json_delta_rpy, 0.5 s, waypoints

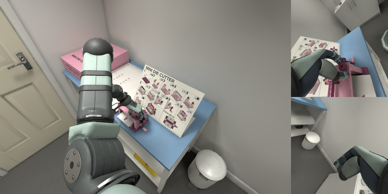R 392 -410 244, -1 0 -100, 94 35 -1, 0, tips 18 37 68, 15 38 104, 5 37 62, -9 34 56. L 322 466 124, 1 0 -100, -69 73 -1, 34, tips 13 -16 105, 20 -63 105, 5 -63 105, -8 -34 55. Base. Head 54 46. Camera 100 67 758, 41 57 -72, 81 -58 0

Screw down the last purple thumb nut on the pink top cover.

{"right": {"position": {"x": 0.0, "y": 0.1, "z": 0.1}, "rotation": {"roll": 0.4, "pitch": 0.3, "yaw": -0.4}, "thumb": {"thumb_x": 0.6, "thumb_y": 0.2, "thumb_z": -0.4}, "index": {"index_x": -0.7, "index_y": 1.3, "index_z": 0.3}, "middle": {"middle_x": 0.0, "middle_y": 0.0, "middle_z": -0.1}, "ring": {"ring_x": 0.0, "ring_y": 0.0, "ring_z": -0.1}}, "left": {"position": {"x": 0.3, "y": 0.0, "z": 0.0}, "rotation": {"roll": 0.0, "pitch": -0.3, "yaw": 51.9}, "grip": 0.23, "thumb": {"thumb_x": 0.1, "thumb_y": -9.1, "thumb_z": 0.0}, "index": {"index_x": 0.0, "index_y": 9.5, "index_z": 0.0}, "middle": {"middle_x": 0.0, "middle_y": 7.4, "middle_z": 0.0}, "ring": {"ring_x": 0.0, "ring_y": -0.2, "ring_z": -0.6}}, "base": {"forward": -0.1, "left": 0.0, "turn_left": 0.0}, "head": {"pan": -0.9, "tilt": 0.2}}
